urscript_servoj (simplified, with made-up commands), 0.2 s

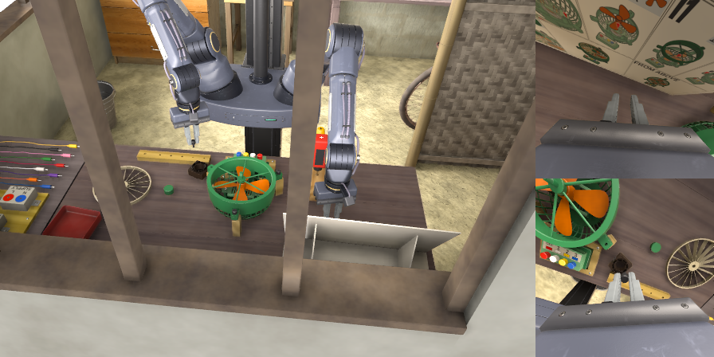R joints 3 26 15 119 -38 47 11, 386 -169 176, 0 -1 -100, 48 -88 0, 13. L joints 0 55 -16 72 -9 51 12, 583 278 92, 0 0 -100, 26 -97 0, 20. Torso joints 580. Base. Camera 1511 174 1085, -73 -7 -68, -10 99 1
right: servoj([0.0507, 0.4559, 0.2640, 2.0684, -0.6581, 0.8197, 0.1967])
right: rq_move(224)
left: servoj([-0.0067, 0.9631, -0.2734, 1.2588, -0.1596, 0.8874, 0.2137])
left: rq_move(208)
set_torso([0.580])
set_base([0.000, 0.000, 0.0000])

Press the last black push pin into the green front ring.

right: servoj([-0.0239, 0.5083, 0.3154, 1.9696, -0.6374, 0.9101, 0.1551])
right: rq_move(254)
set_base([0.000, 0.000, -0.0001])
